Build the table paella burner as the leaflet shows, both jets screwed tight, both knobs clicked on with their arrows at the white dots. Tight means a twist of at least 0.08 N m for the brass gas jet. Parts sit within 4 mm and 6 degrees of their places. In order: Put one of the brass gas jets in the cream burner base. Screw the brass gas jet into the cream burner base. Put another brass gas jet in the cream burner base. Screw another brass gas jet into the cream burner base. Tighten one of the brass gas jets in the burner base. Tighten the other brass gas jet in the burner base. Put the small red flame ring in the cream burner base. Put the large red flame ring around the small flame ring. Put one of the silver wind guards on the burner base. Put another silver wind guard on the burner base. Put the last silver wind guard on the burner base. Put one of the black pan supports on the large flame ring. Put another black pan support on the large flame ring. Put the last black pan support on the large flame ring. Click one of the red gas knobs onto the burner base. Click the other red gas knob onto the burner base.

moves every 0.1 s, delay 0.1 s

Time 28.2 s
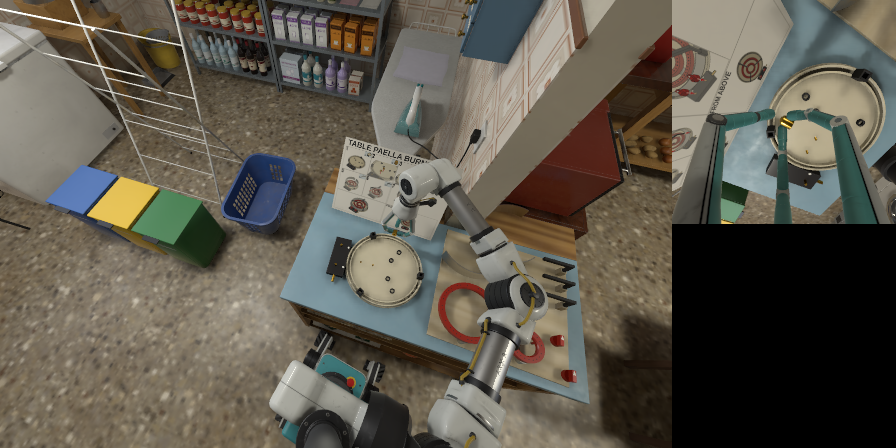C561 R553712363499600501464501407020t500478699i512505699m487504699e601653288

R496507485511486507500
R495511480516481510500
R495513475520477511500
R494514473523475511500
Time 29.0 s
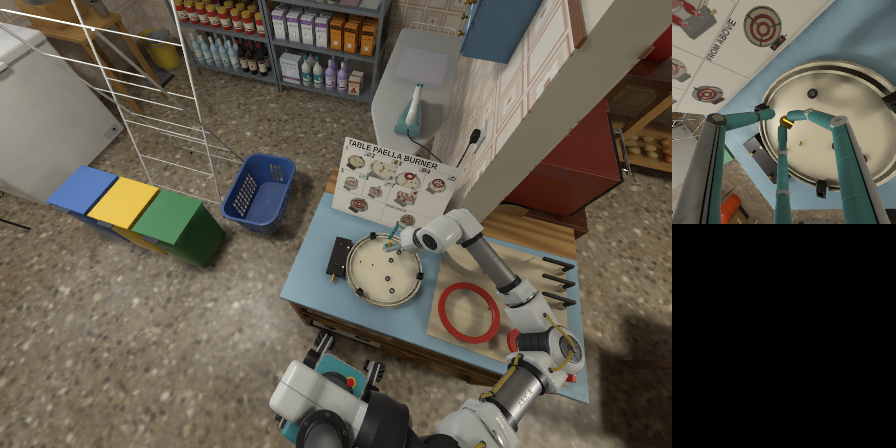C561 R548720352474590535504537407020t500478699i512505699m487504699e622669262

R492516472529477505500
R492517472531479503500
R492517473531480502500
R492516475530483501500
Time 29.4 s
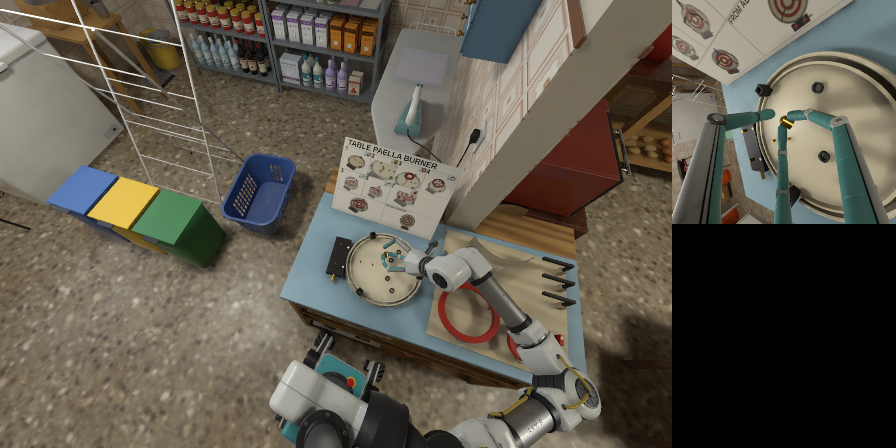C561 R545725345459574553523565427020t500478699i512505699m487504699e629679241

R493514478526486500500
R495510483521490500500
R496507489515493500500
R497504494
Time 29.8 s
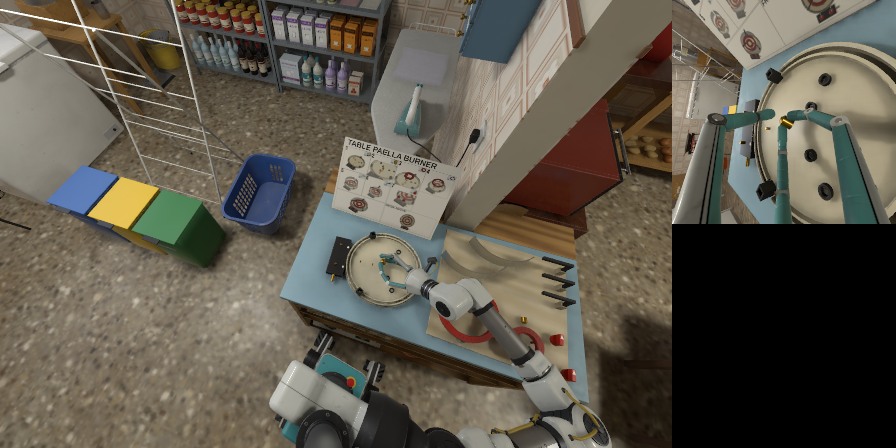C561 R543728340451558565532582452020t500478699i512505699m487504699e630685222

hold
hold
R498499499
hold
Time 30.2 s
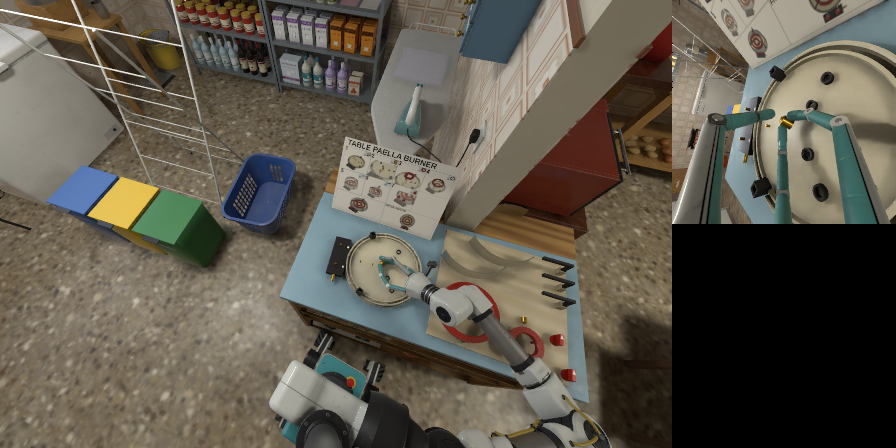C561 R542729339449554567533584457020t500478699i512505699m487504699e630686218

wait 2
R499501499
R499504499
R499507499
R499509499
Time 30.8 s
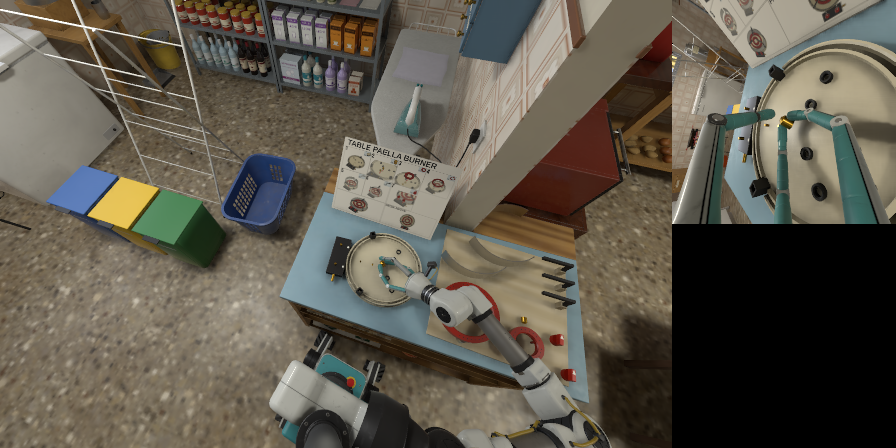C561 R542729339449554567533584457020t500478699i512505699m487504699e630686218

R500508498
R500507497
R502505496
R502504495
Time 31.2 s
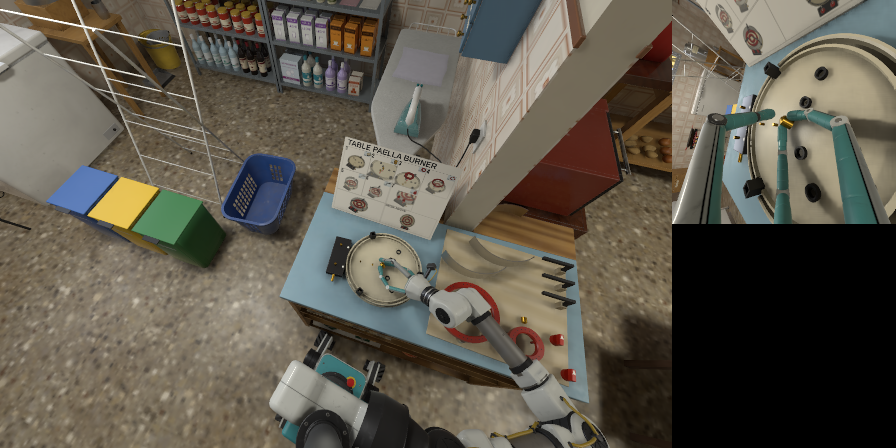C561 R543732338449554567533584457019t500478699i512505699m488504699e630687217

R502504495
R501503496
hold
hold
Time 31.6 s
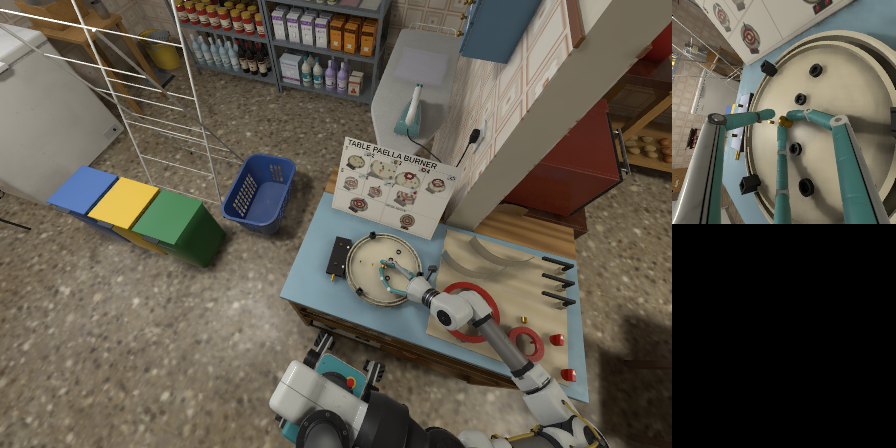C561 R544733337449554567533584457019t500478699i512504699m488503699e630687215

hold
R499499499i493500498m507500498
R499497500i498500499m502500499
R498496500498500498500i500501500m500501500
R497494501496500496500t500498500i501501500m499501500
R496493501491499493500t500497500i502501500m499501500e503489520
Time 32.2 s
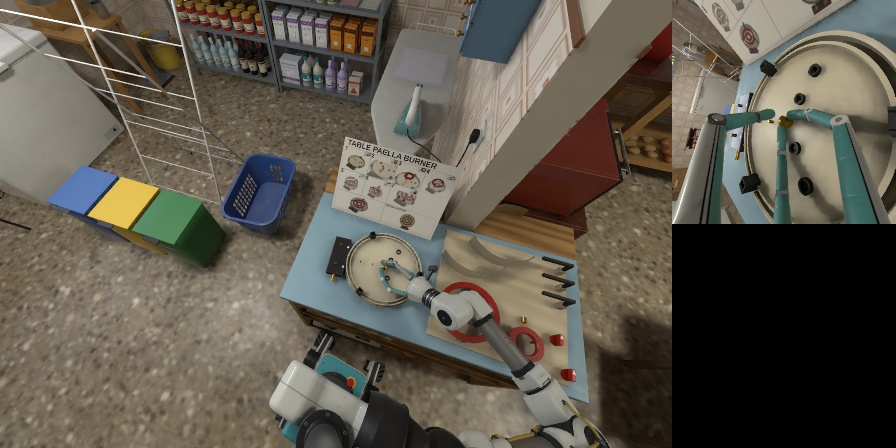C561 R544733337449555566534583456021t500478699i513504699m486503699e630687215

R496493502487499490500t500496500i502501500m498501500
R495493503482500486500t500498500i502501500m498501500
R495494504479500483500t500501500
R495493505477500481500t500503500i504503500m496504500
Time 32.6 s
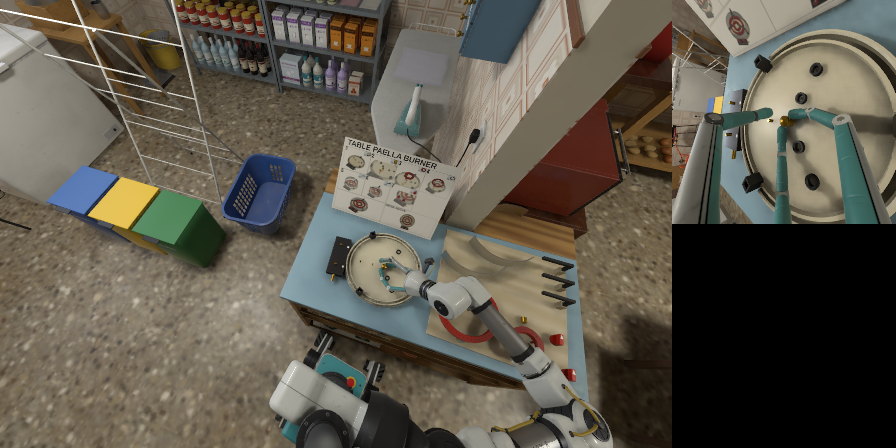C560 R543733337455569557542572445026t500474700i515505699m484505699e630683224

R495493505476500480500t500503500i504504500m496504500
R495493505476500480500t500502500i503504500m497505500
R494494505476500480500i501503500
R494495505476500480500
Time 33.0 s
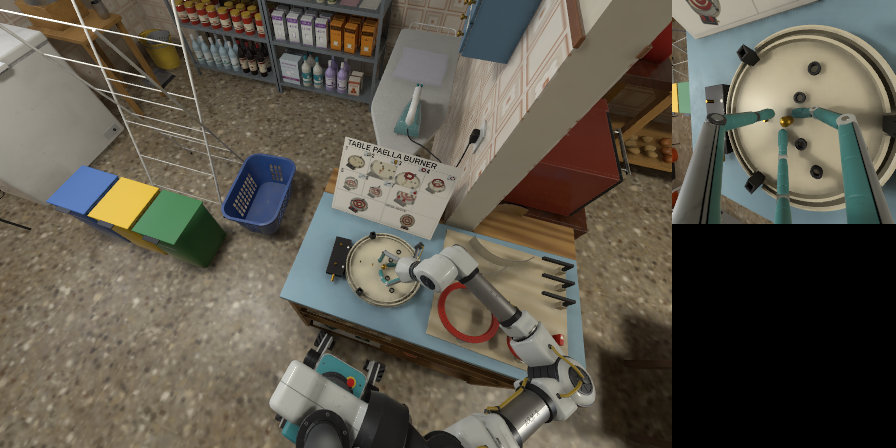C561 R543732337471589536554546430031t500477699i519509699m481510699e627678246

R494496505477500480500m500501500
R495497505478500482500
R495499504481500484500
R496500502486500488500
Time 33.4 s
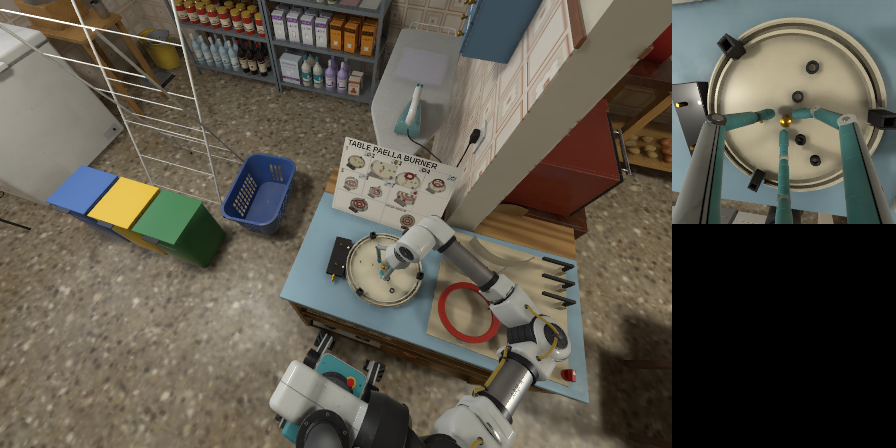C561 R544732337490599511561515422032t500477699i519511699m481511699e618670268

R497501501490500491500
hold
hold
hold
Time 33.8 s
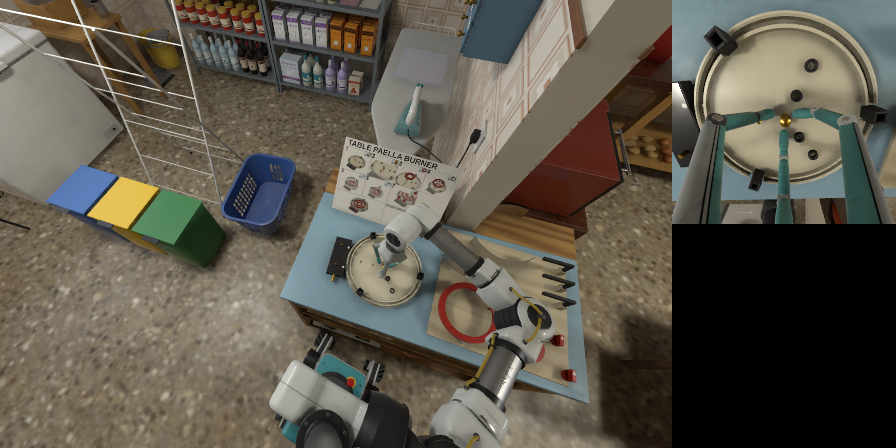C561 R544733337499600500561501421032t500477699i519511699m481511699e611667278

R499499500
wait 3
Rt500505500i497498500m504498500
R499499499
R499500499t500505500i497498500
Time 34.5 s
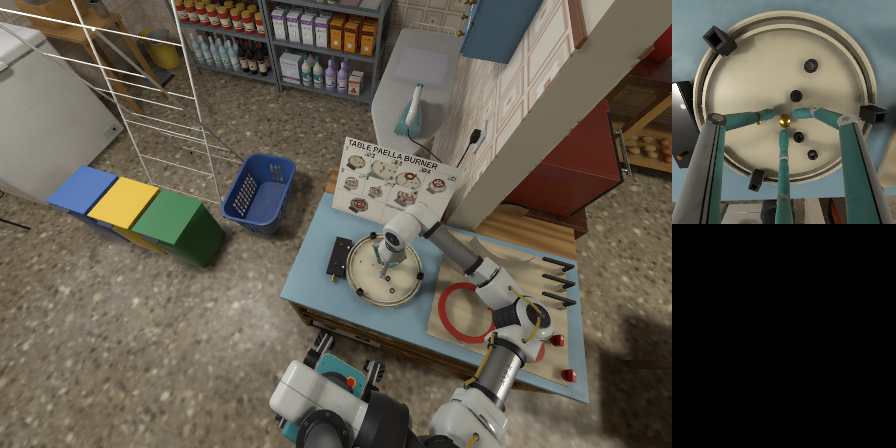C561 R544733337500600500561500421030t500478699i519510699m481511699e610667278

Rt500505500i497499500m504498500
Rt500505500i497499500m504498500
Rt500505500i497499500
Rt500505500i497498500m504498500
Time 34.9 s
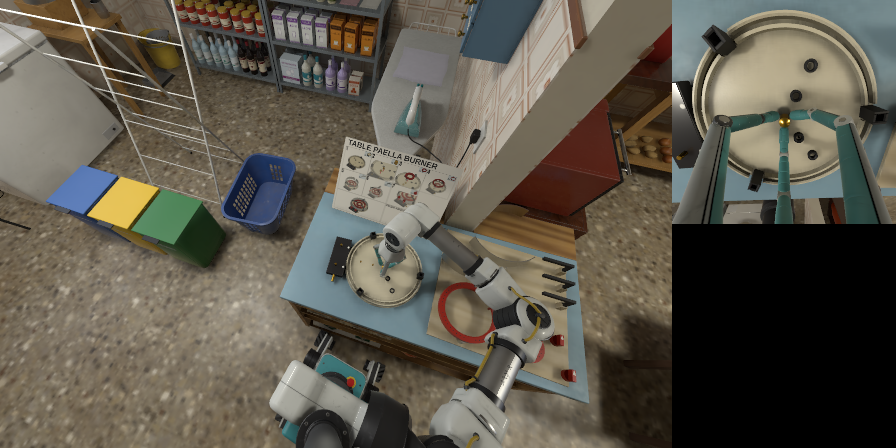C561 R544733337500600500561500421018t500486699i514508699m487508699e610667278

Rt500505500i497498500m504498500
Rt500501500i501500500m500499500
Rt500508497i491495497m509494496
Rt500515493i481489492m519489491
Rt500521491i474485488m526485488
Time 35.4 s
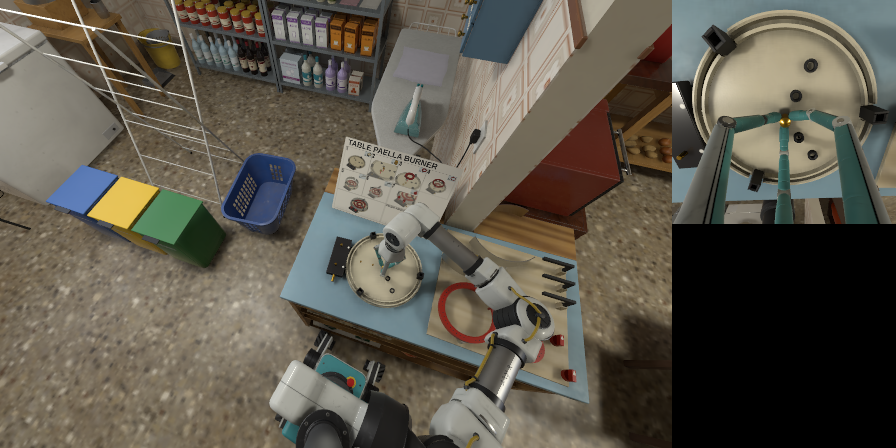C561 R544733337500600500561500421014t500489700i513508699m488507699e610667278

Rt500519492
Rt500516493i474486488m525486488
Rt500511496i473489488m526489488
Ri472489488m527489488
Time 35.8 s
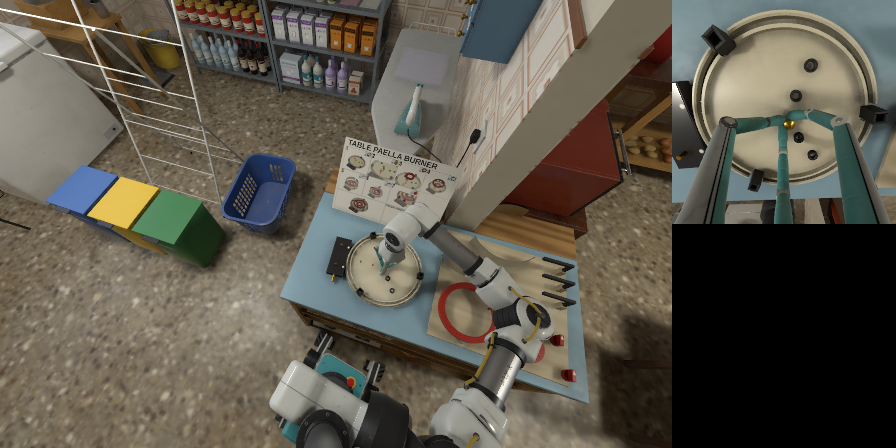C561 R544733337500600500561500421006t500496696i512505698m490504699e610667278

hold
Ri472490488m527490488
hold
R499496499t500510496i471491487m528491487
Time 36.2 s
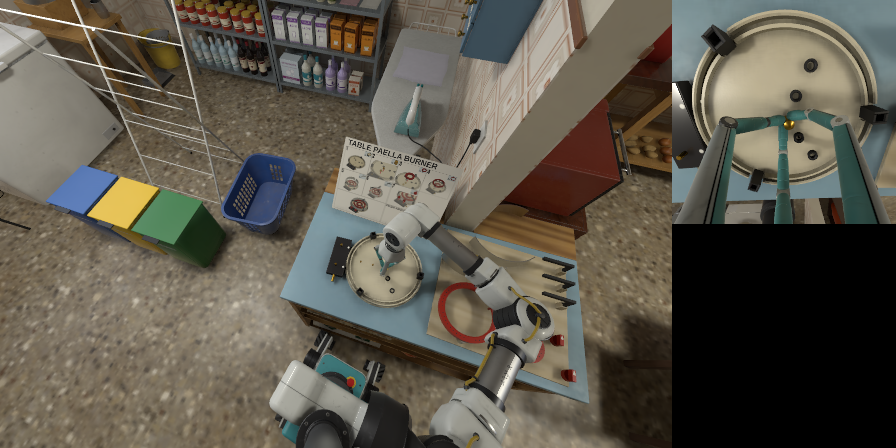C561 R544733337500600500561500421006t500496697i512505699m490504699e610667278

R499492499
R498490500500498500500
R497490500500493500500i471493488m528492488
R495492501500484500500
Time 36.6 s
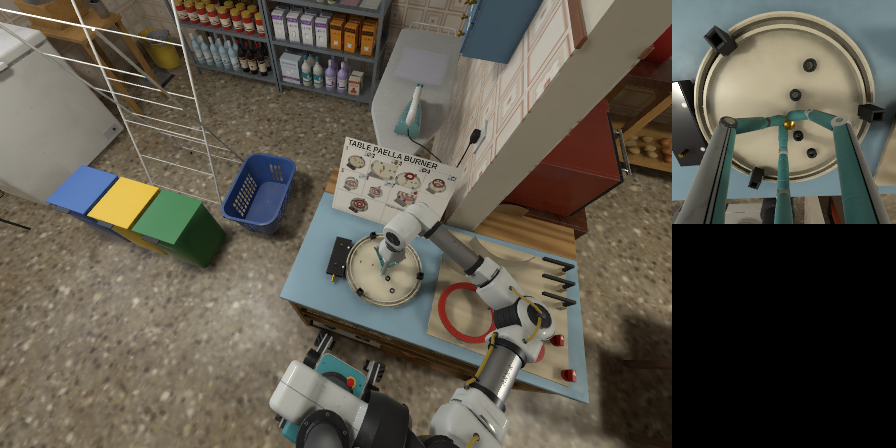C561 R544732337500600500562500421006t500496696i512505698m490505699e610666278

R492492502500474500500t500509497m528493488
R490492502500464499500
R487492502500456500500t500507498m529494488
R486492502500451500500
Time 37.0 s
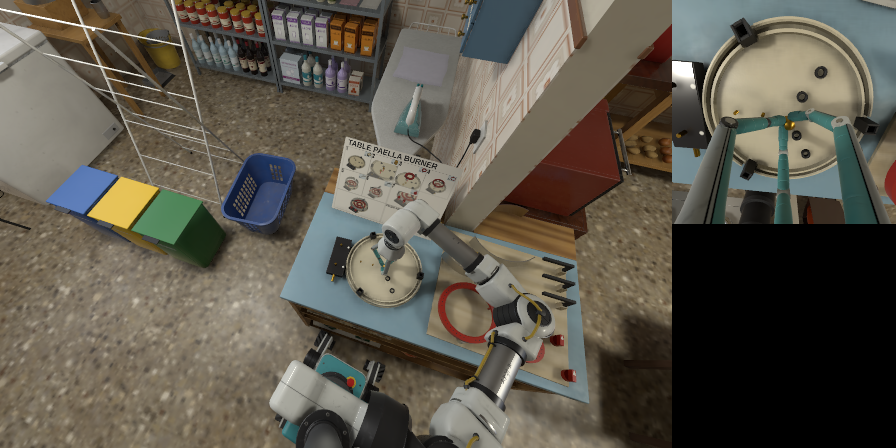C561 R542729337500600500579500438006t500497696i512507699m489505699e609665280

R486491503500448500500
R486491503500447500500i471492488
R486491503500446500500t500506498m530494487
R487493503500449500500
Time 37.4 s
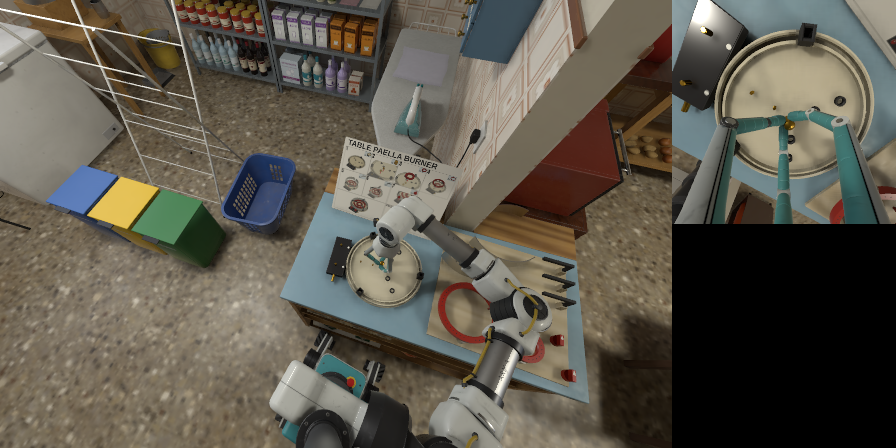C561 R538727338500600500599500489006t500496697i512507699m489505699e607662283

R488495503500453500500t500505498i471493487m530495487
R489500502500461500500
R492505501500471500500i470493487
R495507500500481500500t500504499m530495487
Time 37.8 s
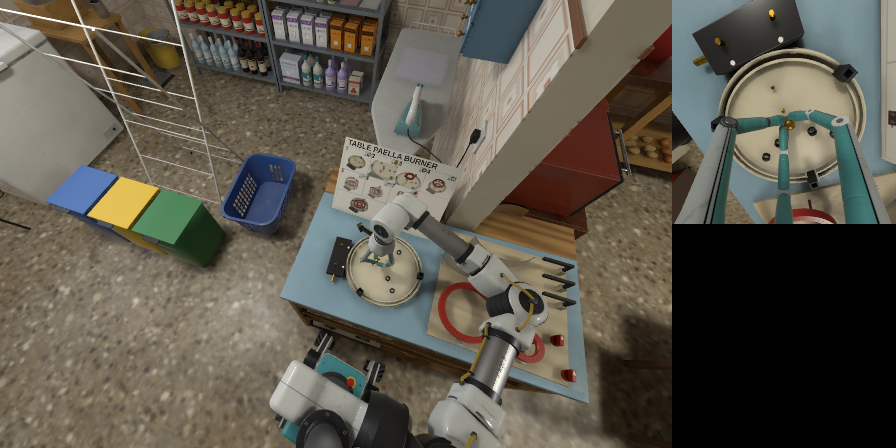C561 R535726339500600500591500541007t500496697i512507699m490506699e604660285

Rm531495487
R498502500
Rt500504499i469493487
Rt500503499
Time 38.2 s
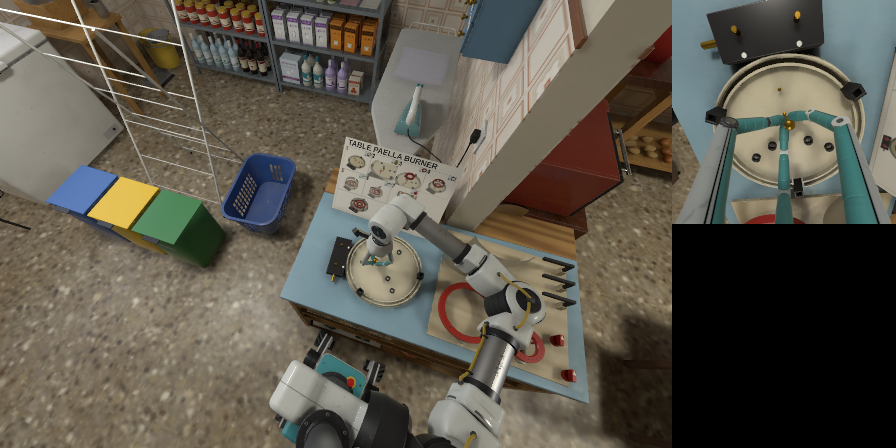C561 R534728339500600500583500555007t500496697i512507699m490506699e604661286

Ri469494487
hold
hold
hold
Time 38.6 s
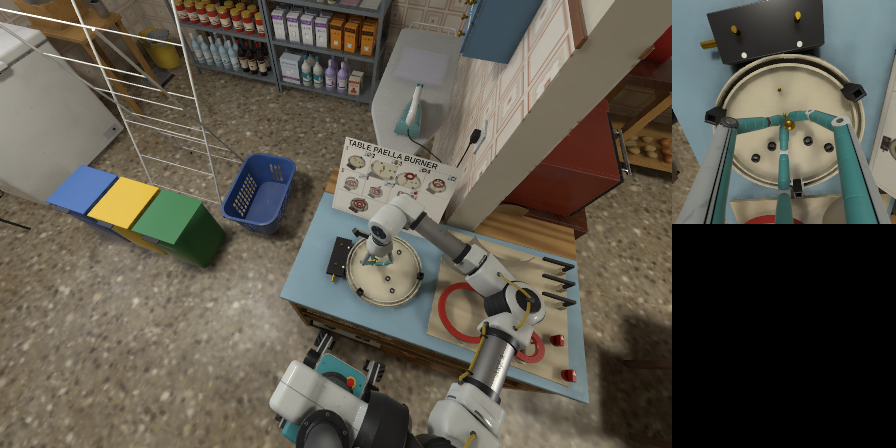C561 R534728339500600500583500555007t500496697i512507699m490506699e604661286

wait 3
Rm531494487
hold
hold
R498499499501500501500
R498499498502500502500
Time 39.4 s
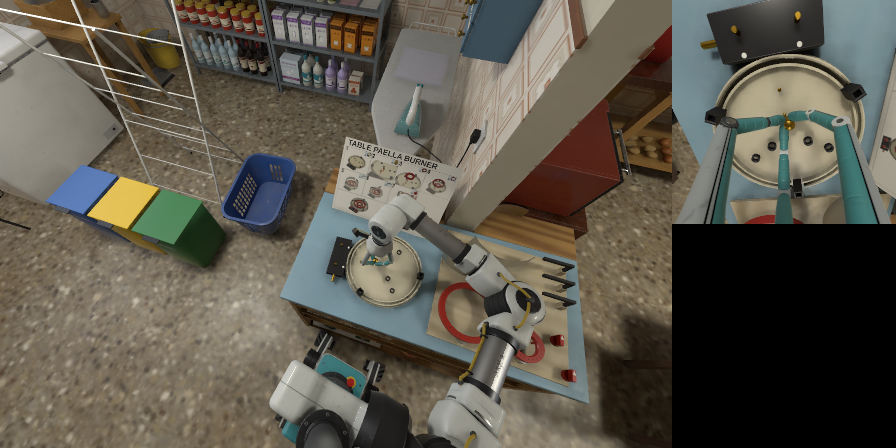C561 R534728339500600500583500555007t500496697i512507699m490506699e604661286

R498499496505500504500
R497500494509500506500
R497501493511500507500
R497502493511500507500
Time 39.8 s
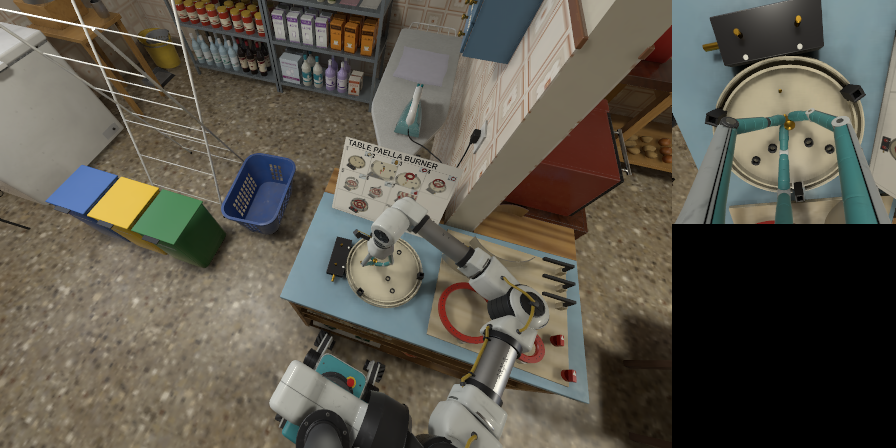C561 R533728339497600504583501555007t500496697i512507699m490506699e607662283

R497504495509500506500
R497505497
R498506498503500502500
R498507499
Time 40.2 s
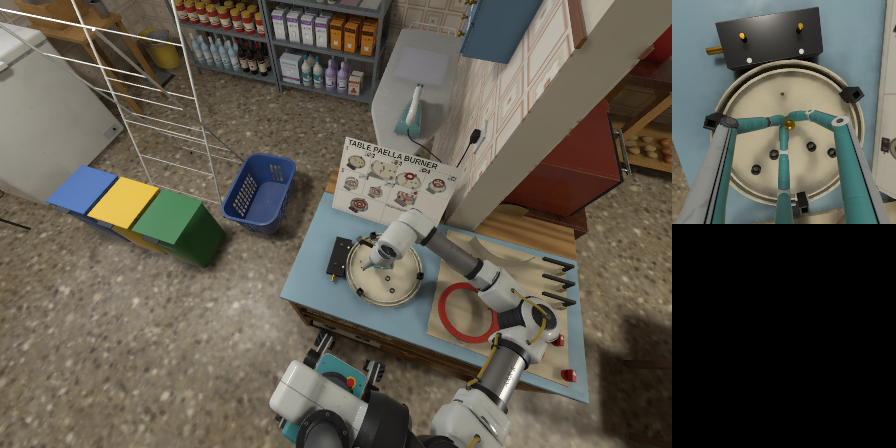C561 R532729338490598515583500555007t500496697i512507699m490506699e612665277

R499507500
R499506500
R499505500
R499505500
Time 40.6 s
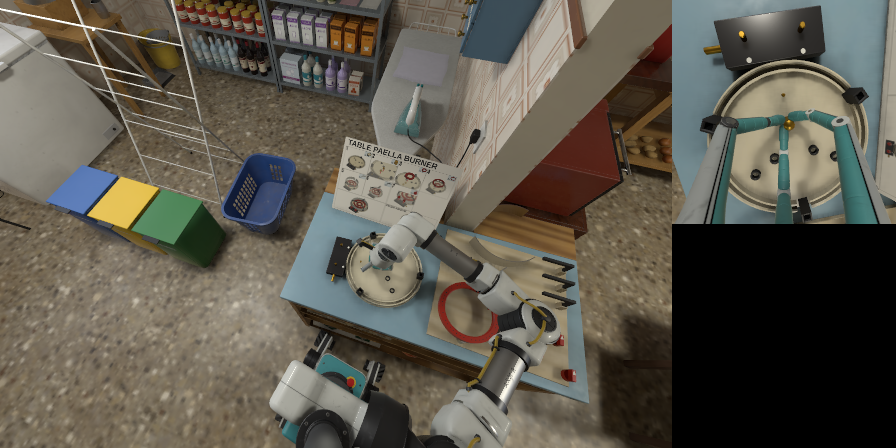C561 R532731338489598516583500555007t500496697i512507699m490506699e612666276

R500498500
R500498500i469493486
hold
hold
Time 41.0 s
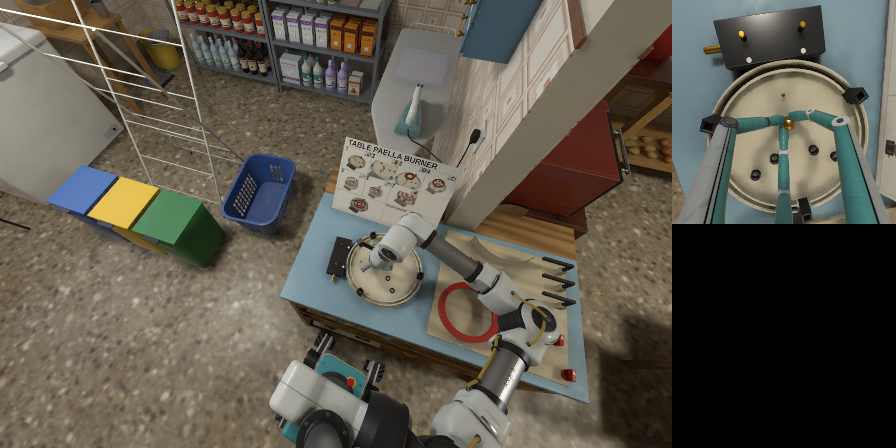C561 R532731338489598516583500555007t500495697i512507699m490505698e612666276

Ri469493487
hold
hold
R499499500
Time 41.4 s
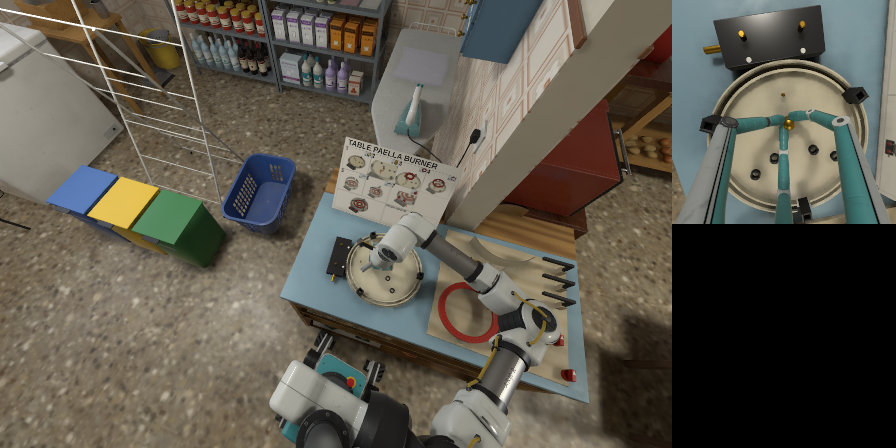C561 R532731338489598516583500555007t500495697i512507698m490505698e612666276

R499498500
R499496500
R499495499
R499493499m530495487
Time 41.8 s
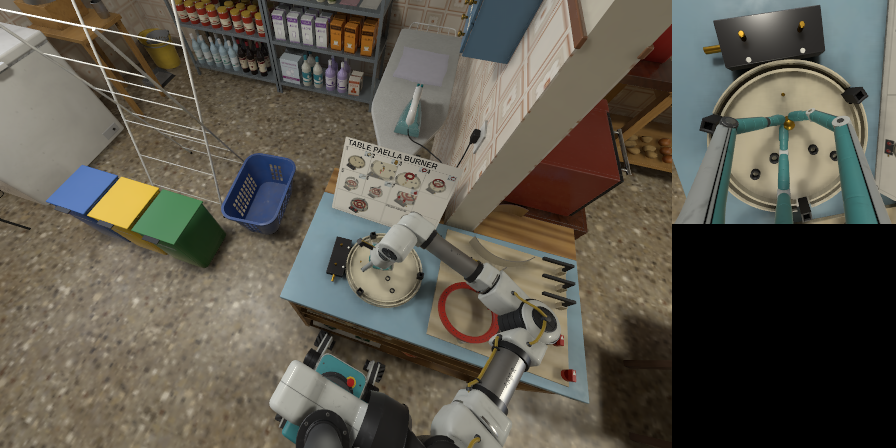C561 R532731338489598516583500555007t500496697i512507698m490505698e612666276

R499493499
R498493500
R498494500
hold
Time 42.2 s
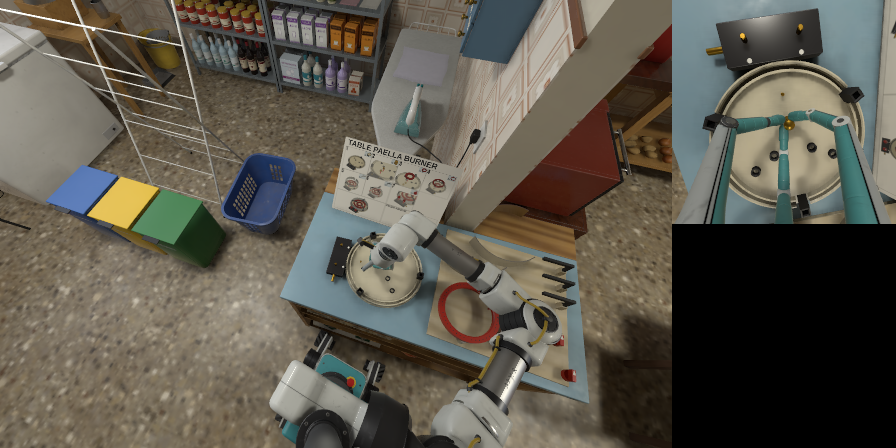C561 R532729338489598516583500555007t500496697i512507698m490506698e613665276

R499497499
hold
hold
hold
hold
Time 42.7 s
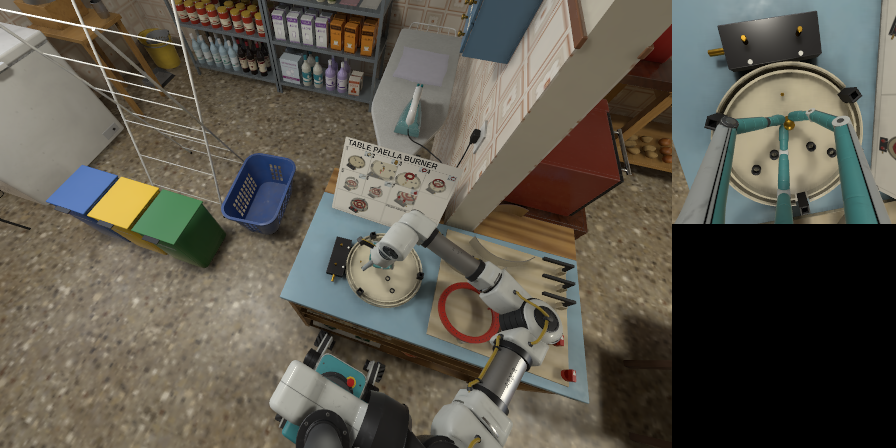C561 R532728338489598516583500555007t500496697i512507698m490506698e613665276

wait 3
R498499500500500499500
R498499500499500497500
R497499500498501494500
R496499501497501491500
R496499501496501488500
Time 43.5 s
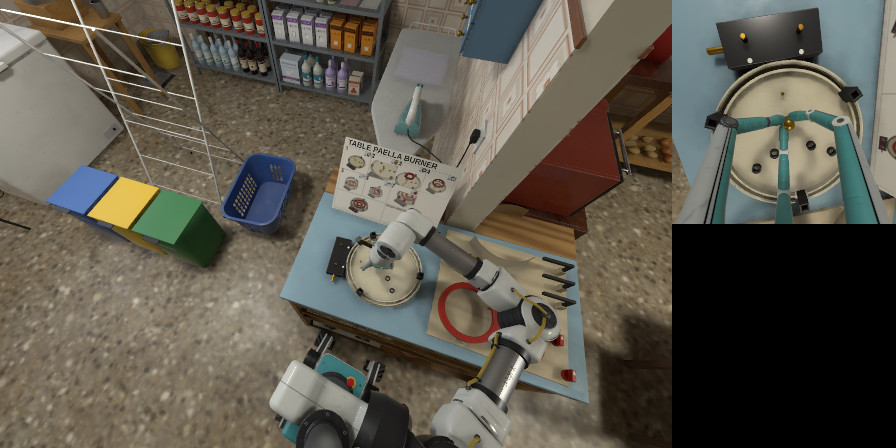C561 R532728338493599515584498555007t500496697i512507698m490506698e611664278

R496500502495500487500
R496503501496500488500
R497504501497500491500
R498505500
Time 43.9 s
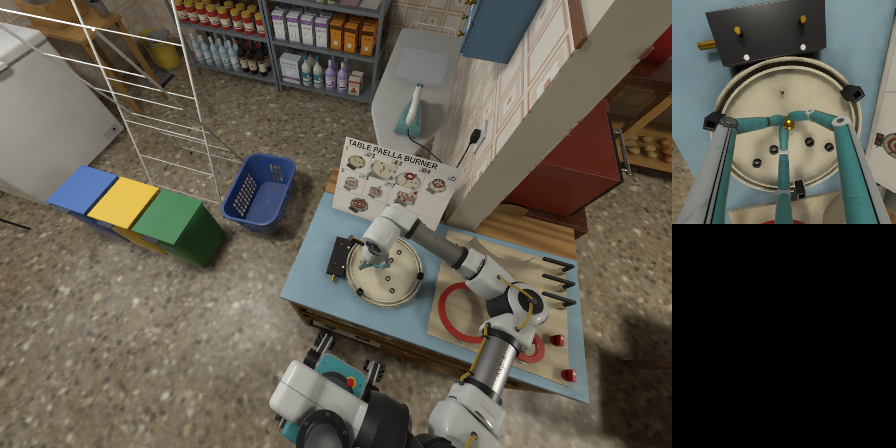C561 R532729338505599510583490555007t500496697i512507698m490506698e605660285

R498506500499500497500
R498506499
R498506499
R499506499
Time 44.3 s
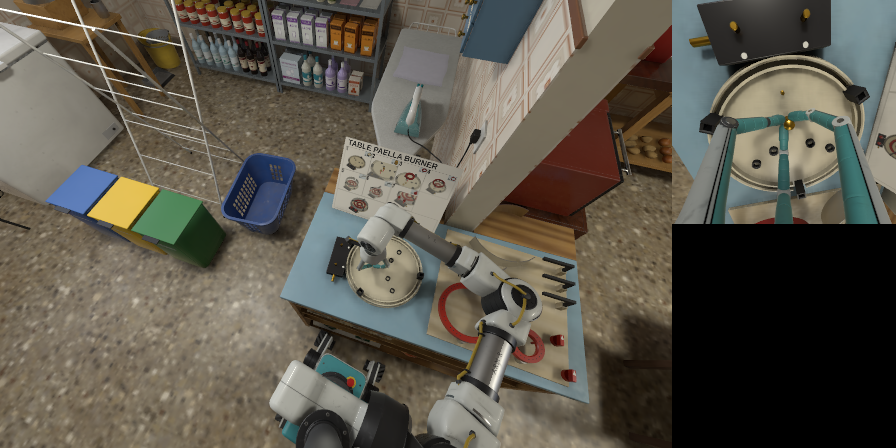C561 R532731338509599508583488555007t500496697i512507698m490506698e602660287

R499505500
R499505500
hold
hold
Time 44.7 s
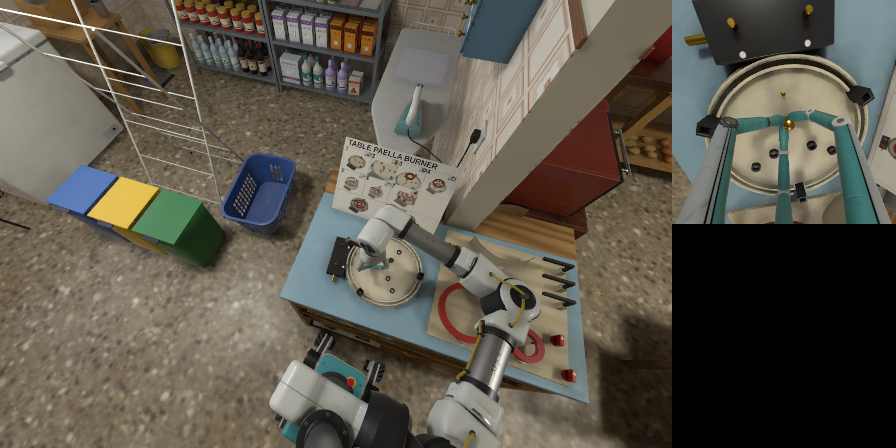C561 R532733338509599508583488555007t500496697i512507698m490506698e602661287

hold
hold
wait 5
R498499500502521502500t500503499m530495488
R498499500504542504500i470493487
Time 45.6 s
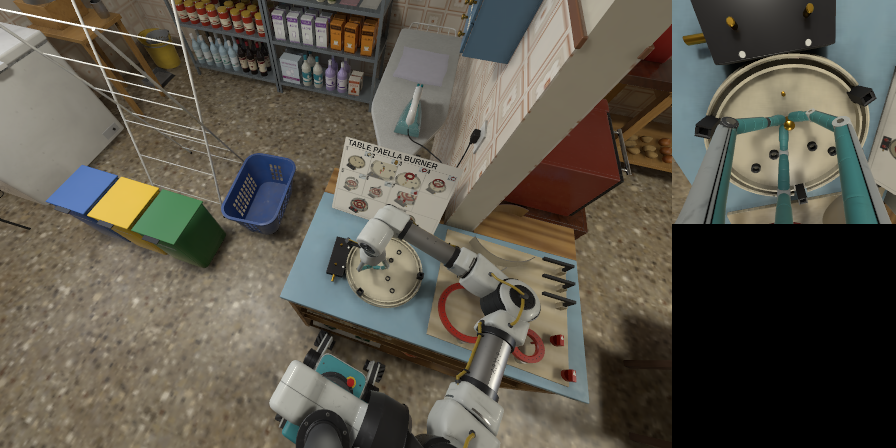C561 R532733338509599508583488555007t500496697i512507698m489506698e602661287

R499499500505559505500m529495488
R499499499506565505500
R499499498506567505500
R499499498506568505500t500502500i468497488m526491489
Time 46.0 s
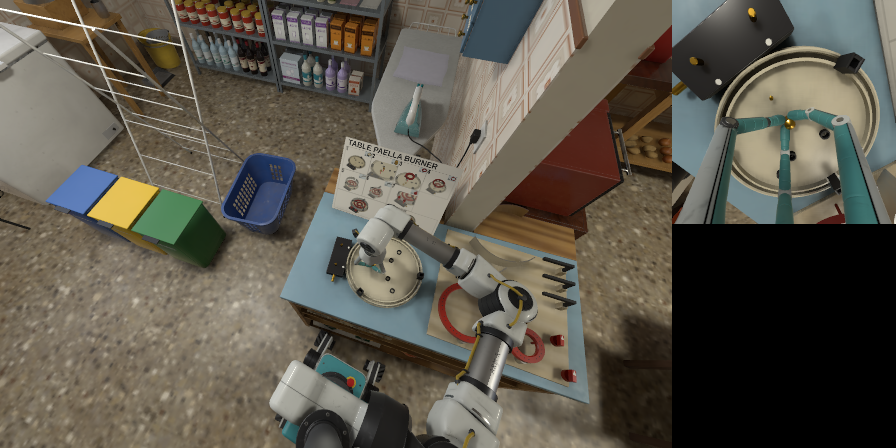C561 R532733338509599508599491506007t500496697i513504698m491508698e602664287

R500499498506568506500i467500488m525487488
R500499498506568506500i467503488m525484487
R500499498506568505500t501503499m522481488
R500499497506568505500t501504498i468507488m520481488e499506499
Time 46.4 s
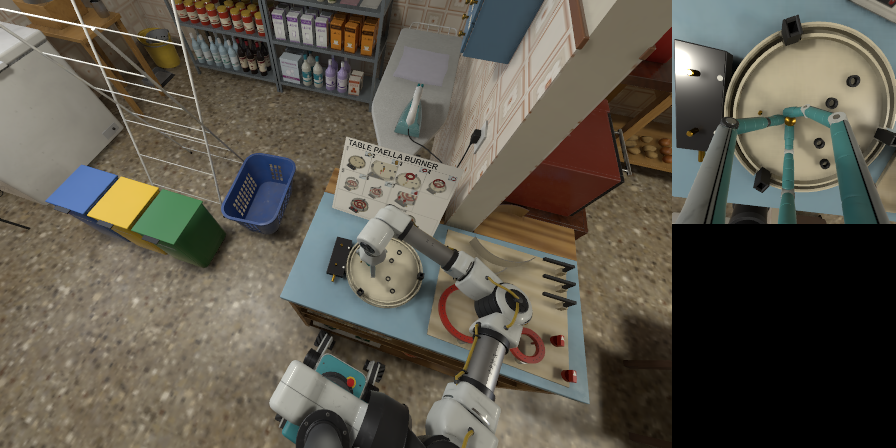C561 R532733338508599508577499436007t500495698i512495697m497511697e602668286

R501499497506569505500t501508497i472512492m519477488
R501499496506569505500t501509498i474515494m516476489e501505498
R501498496506569505500t500513495i477519496m514475490e502497499
R501499496505566505500t500515494i477521497m510475491e502496499
